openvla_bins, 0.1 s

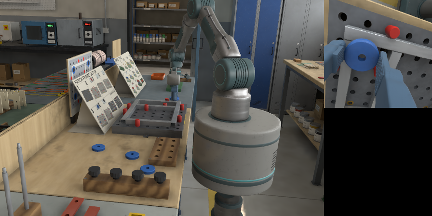R 71 -57 1799, -4 98 18, -14 18 -97, 55. Base. Camera 598, 2 -95 -31

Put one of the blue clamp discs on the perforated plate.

128 128 128 128 128 128 132 128 128 128
